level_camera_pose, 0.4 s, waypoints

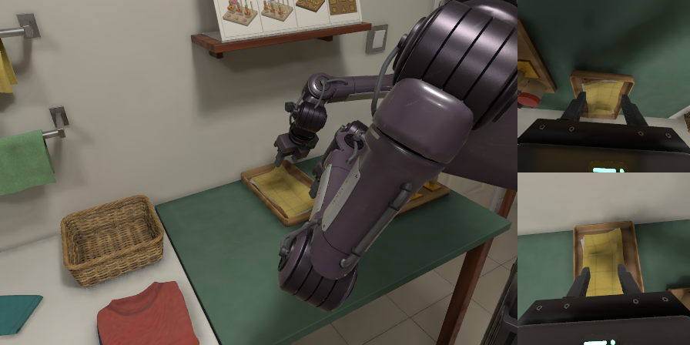R 63 523 956, -26 84 48, 88 1 47, 48. L 150 522 790, -23 87 43, -89 0 -47, 62. Base. Camera 648, -2 51 86, 100 4 0
R516631489474584548588501547048 L538630447477587543411500453062 B500500500

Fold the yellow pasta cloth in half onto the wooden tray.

R513626473474584548588500547110 L536626431477587543411500454110
